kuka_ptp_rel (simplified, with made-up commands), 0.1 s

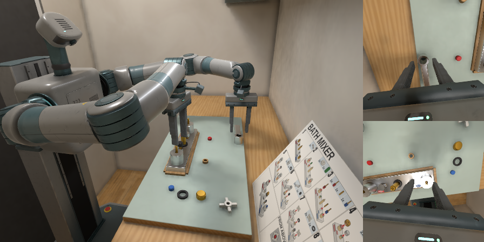R joints 101 18 -85 109 -78 95 -73, 507 -6 154, 1 0 -100, -26 -97 0, 56. L joints 98 30 -95 74 97 -91 -40, 724 216 93, 0 0 -100, -100 -10 0, 55. Torso joints 600. Base. Camera 713 -698 556, -25 87 -42, 97 25 -5

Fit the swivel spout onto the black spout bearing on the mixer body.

R: PTP_REL {A1 -0.34, A2 2.58, A3 -0.57, A4 0.63, A5 -0.53, A6 -0.22, A7 -2.07}
